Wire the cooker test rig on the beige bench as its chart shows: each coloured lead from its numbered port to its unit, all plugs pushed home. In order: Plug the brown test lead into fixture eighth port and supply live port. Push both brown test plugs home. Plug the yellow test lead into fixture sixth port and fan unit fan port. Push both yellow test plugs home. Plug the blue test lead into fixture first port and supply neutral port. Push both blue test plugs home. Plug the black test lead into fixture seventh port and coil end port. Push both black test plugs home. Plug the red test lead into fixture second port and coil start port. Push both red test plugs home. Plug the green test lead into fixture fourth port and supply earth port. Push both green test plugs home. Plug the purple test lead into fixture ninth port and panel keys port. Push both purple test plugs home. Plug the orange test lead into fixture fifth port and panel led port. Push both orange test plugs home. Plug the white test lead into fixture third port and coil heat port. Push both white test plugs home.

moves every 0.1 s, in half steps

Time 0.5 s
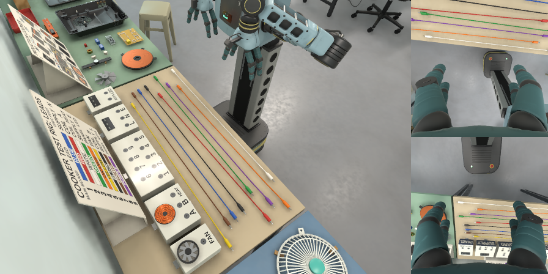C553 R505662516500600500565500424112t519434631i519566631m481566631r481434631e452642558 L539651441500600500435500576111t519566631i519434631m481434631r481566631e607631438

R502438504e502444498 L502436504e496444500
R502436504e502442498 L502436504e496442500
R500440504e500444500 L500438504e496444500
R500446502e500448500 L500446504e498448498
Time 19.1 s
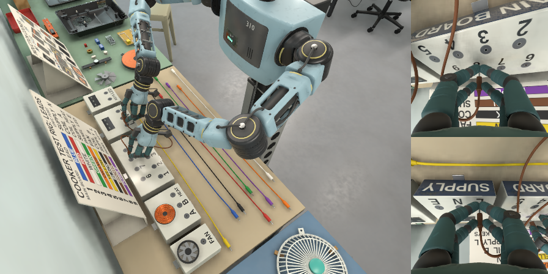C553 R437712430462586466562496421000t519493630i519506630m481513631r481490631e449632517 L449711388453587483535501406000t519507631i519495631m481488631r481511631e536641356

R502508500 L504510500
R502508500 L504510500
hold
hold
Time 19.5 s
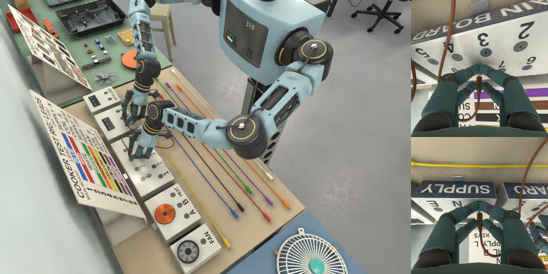C553 R437713430461586466562497422000t519493630i519506630m481513631r481490631e448631516 L449713388453587483535501406000t519507631i519495631m481488631r481511631e536642357

hold
hold
R502502500504500496500t500503499i500495498m500491497r500508497 L502502500502500496500t500495498i500508496m500510496r500490496
R502504498508500492500t500504498i500494497m500490496r500509496 L502504500502500492500i500509496m500511496r500489496
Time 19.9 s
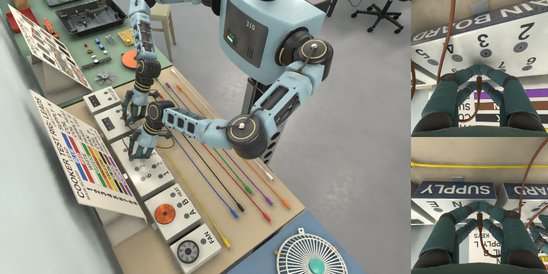C553 R437713430462586466562497422000t519493630i519506630m481513631r481490631e448631516 L449713388453587483535501406000t519507631i519495631m481488631r481511631e536642357

R502504498510500488500 L502504500504500488500e488492508
R500504498510500488500i500493497 L502504500504500488500
R500506500510500488500 L500504498506500488500i500509496
R500504500508500488500r500509497 L500504500504500488500
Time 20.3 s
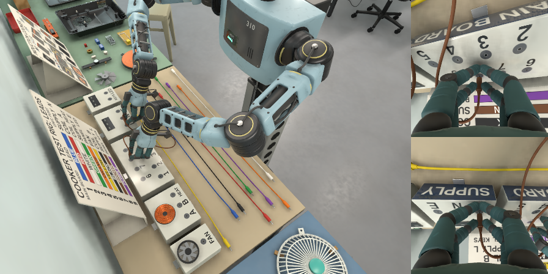C553 R437714430467590470562497422000t519494630i519506630m481512631r481490631e448630514 L449714388459590485535501406000t519507631i519495631m481488631r481511631e534641358

hold
Ri500494497 L502502500502500494500
hold
hold
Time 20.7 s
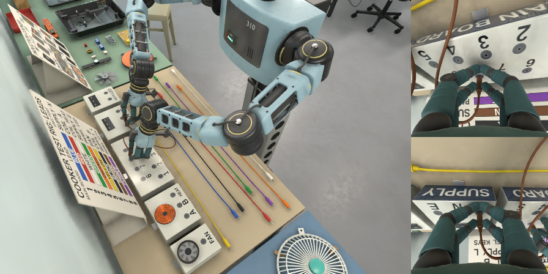C553 R437714430470591472562496422000t519494630i519506630m481512631r481490631e447630513 L449714388462591486535501406000t519507631i519495631m481489631r481510631e533641359

hold
R502502498502500500500
hold
hold
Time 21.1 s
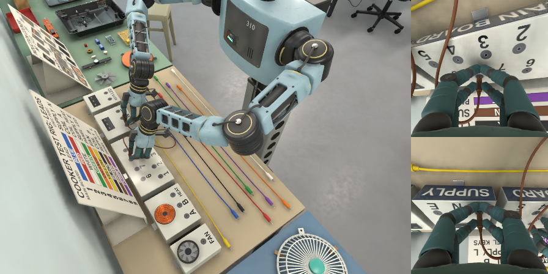C553 R437714429470591473562497422000t519494630i519506630m481512631r481490631e447630513 L449714388462592486535501406000t519507631i519495631m481489631r481510631e533641359

hold
Rt500503499 Li500508496m500510496
Rt500499500i500499499m500495498r500504498 Lt500500499i500502498m500506497r500495497
Rt500493501i500507501m500501500r500497500 Lt500506500i500493500m500499499r500502499
Rt500490501i500510501m500504500r500494500 Lt500509501i500489501m500495500r500506500
Ri500510501m500505500r500494500 Lt500508501i500490501m500494500r500506500
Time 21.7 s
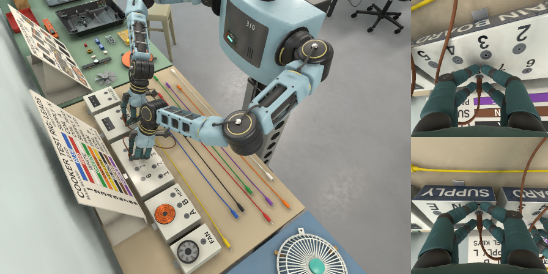C553 R437714429470592473562497422005t519489630i519511630m481513631r481487631e447630513 L449714388462592486535501406003t519511630i519491630m481487631r481513631e533641359

Rt500493501r500495500 Lt500507501i500491501r500505500
Rt500495501i500503500m500502500r500498500 Lt500506500i500493500m500498500r500502500
Rt500495501 Li500494500
R500498500502500500500 L500498500i500495500
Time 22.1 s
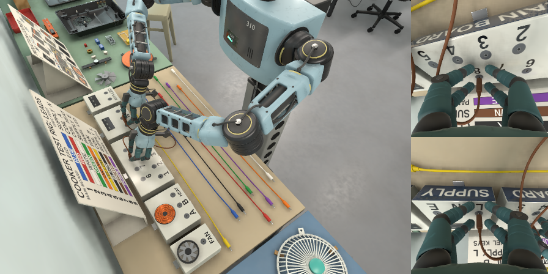C553 R437714429470592473562497422016t519484631i519517631m481517631r481483631e447630513 L449714388463592486535501406018t518517630i519483631m481483631r481517631e533641359

R498490500506500496500 L498490498502500494500t500503501
R498482498510500494500 L496482498502500490500t500498500i500504499m500505499r500495499
R498474496512500492500t500500501 L494474498504500486500t500494498i500511497m500509497r500491497
R500474496512500492500t500502500 L496474500504500486500t500499500i500500501m500500501r500501500
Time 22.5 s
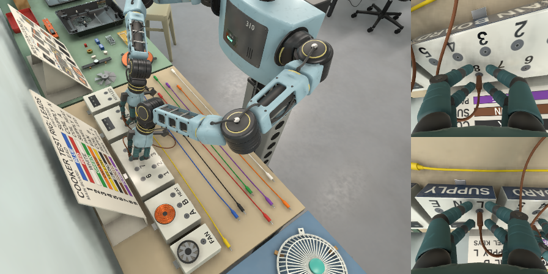C553 R437712429473594477562499421020t519481632i519517631m481517631r481483631e447628511 L448712387467593487535500407016t518517630i519484630m481486630r481513630e532640359

R502480496508500494500 Lt500500501i500499501m500497501r500503501
L500488500502500494500m500495501r500505501
Lm500498501r500502501
R502496500 Lm500499500
